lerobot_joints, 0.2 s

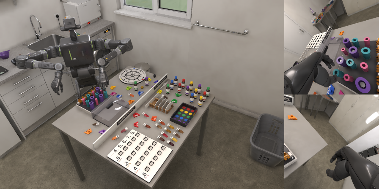R joints 108 43 -108 124 -117 93 -66, 435 -193 153, 0 0 -100, 83 -55 0, 12, tips 15 27 124, 15 66 125, 6 44 74, -10 40 64, -21 39 58. L joints 107 49 -108 117 61 -65 73, 481 175 147, -1 0 -100, -100 6 1, 28, tips 15 -26 124, 23 -70 125, 6 -69 125, -10 -40 66, -21 -39 59. Torso joints 337. Base. Camera 2068 181 1313, -76 16 -63, 25 97 -6
{"right_j1.pos": 108.3, "right_j2.pos": 43.4, "right_j3.pos": -107.9, "right_j4.pos": 123.8, "right_j5.pos": -116.9, "right_j6.pos": 92.9, "right_j7.pos": -66.1, "right_grip.pos": 13, "right_thumb_x.pos": 14.7, "right_thumb_y.pos": 27.4, "right_thumb_z.pos": 124.2, "right_index_x.pos": 15.2, "right_index_y.pos": 66.0, "right_index_z.pos": 125.0, "right_middle_x.pos": 5.9, "right_middle_y.pos": 43.5, "right_middle_z.pos": 73.5, "right_ring_x.pos": -9.6, "right_ring_y.pos": 40.3, "right_ring_z.pos": 64.1, "right_little_x.pos": -21.2, "right_little_y.pos": 39.3, "right_little_z.pos": 58.0, "left_j1.pos": 106.8, "left_j2.pos": 49.2, "left_j3.pos": -108.4, "left_j4.pos": 116.8, "left_j5.pos": 61.2, "left_j6.pos": -65.4, "left_j7.pos": 73.0, "left_grip.pos": 29, "left_thumb_x.pos": 15.2, "left_thumb_y.pos": -26.1, "left_thumb_z.pos": 124.0, "left_index_x.pos": 23.4, "left_index_y.pos": -69.7, "left_index_z.pos": 125.2, "left_middle_x.pos": 6.4, "left_middle_y.pos": -69.0, "left_middle_z.pos": 124.9, "left_ring_x.pos": -9.6, "left_ring_y.pos": -40.2, "left_ring_z.pos": 65.7, "left_little_x.pos": -21.1, "left_little_y.pos": -38.8, "left_little_z.pos": 59.1, "t1.pos": 336.6, "forward.pos": 0.0, "left.pos": 0.0, "turn_left.pos": 0.0}

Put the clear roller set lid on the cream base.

{"right_j1.pos": 109.7, "right_j2.pos": 51.7, "right_j3.pos": -108.8, "right_j4.pos": 128.3, "right_j5.pos": -119.0, "right_j6.pos": 89.9, "right_j7.pos": -73.1, "right_grip.pos": 13, "right_thumb_x.pos": 14.8, "right_thumb_y.pos": 28.1, "right_thumb_z.pos": 124.2, "right_index_x.pos": 14.8, "right_index_y.pos": 65.3, "right_index_z.pos": 124.9, "right_middle_x.pos": 5.7, "right_middle_y.pos": 43.7, "right_middle_z.pos": 73.9, "right_ring_x.pos": -9.6, "right_ring_y.pos": 40.2, "right_ring_z.pos": 65.1, "right_little_x.pos": -21.7, "right_little_y.pos": 39.3, "right_little_z.pos": 59.4, "left_j1.pos": 104.9, "left_j2.pos": 44.6, "left_j3.pos": -107.7, "left_j4.pos": 109.0, "left_j5.pos": 60.3, "left_j6.pos": -67.8, "left_j7.pos": 77.6, "left_grip.pos": 31, "left_thumb_x.pos": 15.4, "left_thumb_y.pos": -24.2, "left_thumb_z.pos": 124.9, "left_index_x.pos": 23.4, "left_index_y.pos": -69.8, "left_index_z.pos": 125.9, "left_middle_x.pos": 6.4, "left_middle_y.pos": -69.4, "left_middle_z.pos": 125.5, "left_ring_x.pos": -9.6, "left_ring_y.pos": -40.6, "left_ring_z.pos": 66.3, "left_little_x.pos": -21.1, "left_little_y.pos": -39.2, "left_little_z.pos": 59.7, "t1.pos": 336.7, "forward.pos": -0.1, "left.pos": 0.0, "turn_left.pos": 0.0}
